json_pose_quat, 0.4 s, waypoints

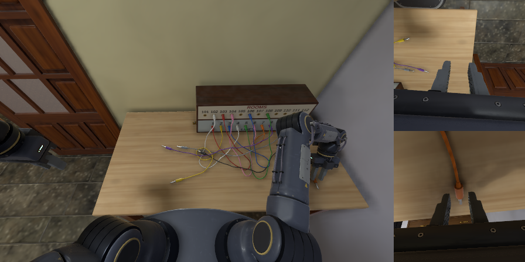R 341 -580 30, -50 2 -86, -5 -100 0, 28. L 236 384 383, 11 0 -99, 4 100 1, 28. Base. Head 0 52. Camera 47 0 774, 61 0 -79, 0 -100 0
{"right": {"position": [0.341, -0.580, 0.030], "rotation": [0.006, -0.965, 0.022, 0.261], "gripper": 0.028}, "left": {"position": [0.236, 0.384, 0.383], "rotation": [0.054, 0.022, 0.998, 0.001], "gripper": 0.028}, "base": [0.000, 0.000, 0.000], "head": [0.001, 0.909]}

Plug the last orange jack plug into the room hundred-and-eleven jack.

{"right": {"position": [0.342, -0.579, 0.018], "gripper": 0.000}}
